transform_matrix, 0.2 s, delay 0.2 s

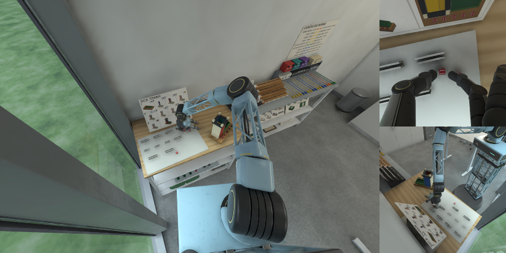R 780 169 44, 16 -5 -99, 8 -99 7, 25, tips 0 -26 176, 30 122 159, 0 23 178, -30 125 157. Camera 14 196 1088, 60 -6 -80, -10 -100 0
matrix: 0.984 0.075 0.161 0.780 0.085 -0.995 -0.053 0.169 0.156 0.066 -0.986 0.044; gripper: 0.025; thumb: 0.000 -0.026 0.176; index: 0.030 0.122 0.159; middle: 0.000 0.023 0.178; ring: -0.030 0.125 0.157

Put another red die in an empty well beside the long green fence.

matrix: 0.984 0.076 0.163 0.780 0.085 -0.995 -0.052 0.169 0.158 0.065 -0.985 0.034; gripper: 0.012; thumb: 0.000 -0.019 0.176; index: 0.030 0.125 0.156; middle: 0.000 0.016 0.178; ring: -0.030 0.125 0.158
